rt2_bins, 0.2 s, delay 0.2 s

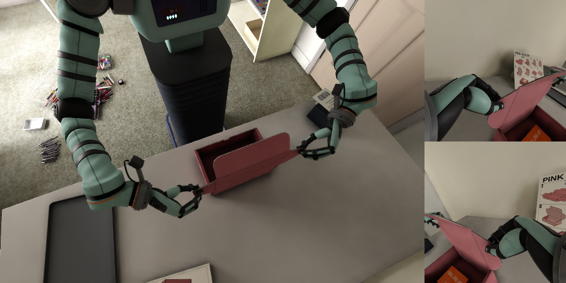R 568 -146 985, -18 84 -50, 98 22 1, 1, tips 13 31 105, 17 45 105, 4 43 106. L 566 158 984, -16 -85 -50, -98 20 -1, 0, tips 13 -35 104, 16 -45 105, 4 -44 104. Base. Camera 656 -141 1473, -38 15 -91, 36 93 0

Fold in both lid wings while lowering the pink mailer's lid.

0 128 128 128 128 128 128 255 130 143 121 127 119 124 128 123 126 128 128 128 128 128 128 255 128 128 128 128 128 128 128 128 128 128 128 128
